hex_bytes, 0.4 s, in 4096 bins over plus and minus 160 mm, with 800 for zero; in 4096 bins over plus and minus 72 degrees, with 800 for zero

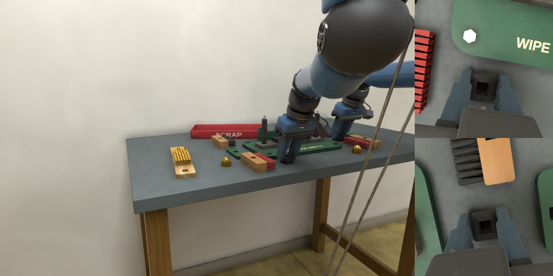R 487 239 938, -11 94 32, 95 0 32, 31. L 226 239 717, -11 94 32, 95 0 32, 31. Base. Camera 1083, -1 25 97, 100 3 0

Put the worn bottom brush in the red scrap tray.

8047FE80980080080080C80080080080080080080C800800800
